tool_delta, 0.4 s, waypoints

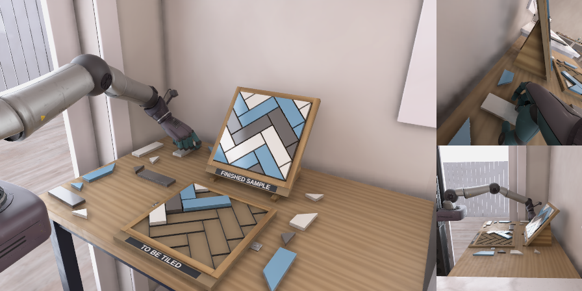R -111 493 1111, 15 96 23, 83 0 -56, 30, tips 16 16 107, 16 78 107, 6 44 74, -10 40 66, -21 39 59. Base. Camera 501, 0 40 92, 100 0 0

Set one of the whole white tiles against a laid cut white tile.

R499500502500500499499t500500500i500499500m500500499r500500500l500500500 B500500500
